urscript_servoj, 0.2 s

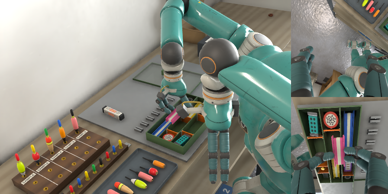R joints 146 61 -91 127 112 -78 122, 381 -68 856, 1 0 -100, 87 -49 1, 22, tips 0 -21 130, 12 18 131, -12 18 131. L joints 84 138 -9 119 -34 109 -52, 267 338 1058, 0 0 -100, 0 -100 0, 126, tips 0 75 145, 12 -74 147, -12 -74 147. Torso joints 292. Base. Camera 312 943 1626, 13 -82 -56, -99 -10 -9
servoj([2.5525, 1.0644, -1.5927, 2.2088, 1.9585, -1.3535, 2.1293]) # right
rq_move(211) # right
set_thumb([0.000, -0.021, 0.130]) # right
set_index([0.012, 0.018, 0.131]) # right
set_middle([-0.012, 0.018, 0.131]) # right
servoj([1.4646, 2.4043, -0.1550, 2.0792, -0.5879, 1.8967, -0.9159]) # left
rq_move(0) # left
set_thumb([0.000, 0.075, 0.145]) # left
set_index([0.012, -0.074, 0.147]) # left
set_middle([-0.012, -0.074, 0.147]) # left
set_torso([0.292])
set_base([0.000, 0.000, 0.0000])

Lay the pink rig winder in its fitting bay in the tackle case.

servoj([2.5452, 1.0213, -1.5825, 2.2270, 1.9479, -1.3296, 2.1951]) # right
rq_move(241) # right
set_thumb([0.000, -0.015, 0.127]) # right
set_index([0.012, 0.013, 0.128]) # right
set_middle([-0.012, 0.013, 0.129]) # right
servoj([1.4651, 2.4032, -0.1568, 2.0816, -0.5885, 1.8941, -0.9149]) # left
